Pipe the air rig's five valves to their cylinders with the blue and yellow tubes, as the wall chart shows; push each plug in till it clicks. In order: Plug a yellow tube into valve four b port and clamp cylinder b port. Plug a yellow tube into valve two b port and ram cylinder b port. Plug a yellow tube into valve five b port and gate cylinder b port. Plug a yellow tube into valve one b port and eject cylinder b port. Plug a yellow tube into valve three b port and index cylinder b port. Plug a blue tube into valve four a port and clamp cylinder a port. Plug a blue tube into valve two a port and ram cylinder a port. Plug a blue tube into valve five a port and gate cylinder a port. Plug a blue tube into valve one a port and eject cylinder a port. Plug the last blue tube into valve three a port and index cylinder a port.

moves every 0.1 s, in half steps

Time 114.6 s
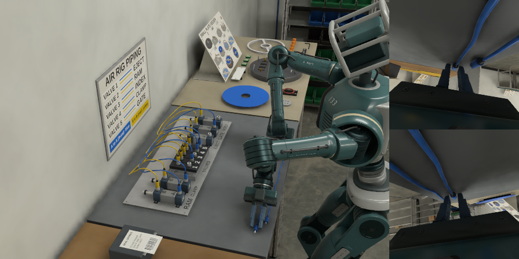C532 R592782688523564573404500530019e585693701 L544781546477564427595500469018e543696532

L500506500
hold
R500502500
R500502500500500500482 L500500500500500500481
hold
hold
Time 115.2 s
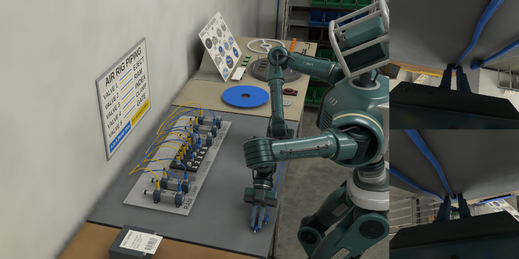C532 R592782688523564573404500530019e584693700 L544782546476564427595500469012e542696533

hold
hold
hold
R497498500499500502500 L499498502503500500500
R493486499493504508500 L498486506507496501500
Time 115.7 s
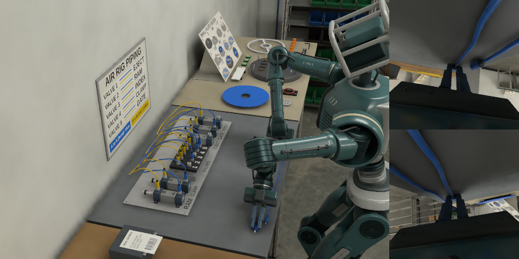C532 R592782688523565573405500530012e584693701 L544781546477565428595500469011e543696532

R488470495490506512500e519462521 L494470510514492502500
R484450491483510517500e534442534 L490452518525488505500e521454457
R478434489477516520500 L487438521530484508500
R475426489476518525500 L485430524533482507500
R475426489476518525500 L484430525533482507500
